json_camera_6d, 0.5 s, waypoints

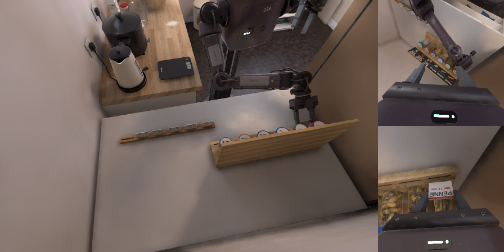R 564 -21 882, 22 95 22, 97 -23 -2, 61. L 441 -392 720, -27 88 39, 80 -2 60, 80. Base. Camera 862, -4 -49 -87
{"right": {"position": [0.564, -0.021, 0.882], "rotation": [-0.037, -0.222, 0.974, 0.974, -0.227, -0.015], "gripper": 0.061}, "left": {"position": [0.441, -0.392, 0.720], "rotation": [-0.540, -0.473, 0.697, 0.798, -0.025, 0.602], "gripper": 0.080}, "base": [0.000, 0.000, 0.000]}

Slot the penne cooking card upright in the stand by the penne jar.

{"right": {"position": [0.568, -0.019, 0.886], "rotation": [-0.038, -0.223, 0.974, 0.973, -0.232, -0.016], "gripper": 0.057}, "left": {"position": [0.440, -0.392, 0.720], "rotation": [-0.539, -0.473, 0.697, 0.799, -0.026, 0.600], "gripper": 0.080}, "base": [0.000, 0.000, 0.000]}
